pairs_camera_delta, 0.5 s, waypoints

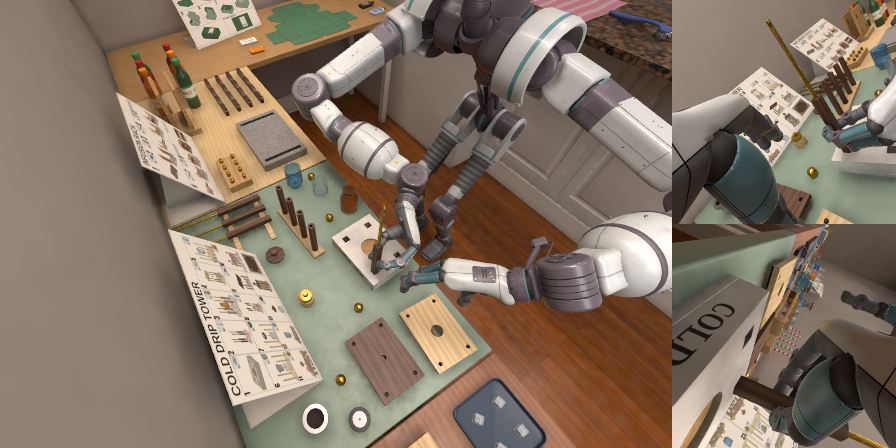R 115 95 856, -79 59 -13, 57 66 -49, 13, tips 22 41 153, 30 74 154, 6 74 154. L 224 151 718, -30 50 82, 93 34 14, 119, tips 22 14 152, 30 -130 154, 6 -130 154. Base. Camera 861, -4 -58 -82

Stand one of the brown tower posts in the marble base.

R: position x=+1 y=+12 z=+18 rotation rx=+0.0 ry=-0.1 rz=+0.0 grip=-13 thumb thumb_x=+1 thumb_y=+17 thumb_z=-6 index index_x=+0 index_y=-11 index_z=-4 middle middle_x=+0 middle_y=-6 middle_z=-3 | L: position x=+0 y=+0 z=+0 index index_x=+0 index_y=+0 index_z=+0 middle middle_x=+0 middle_y=+0 middle_z=+0 | base forward=+0 left=+0 turn_left=+0.0
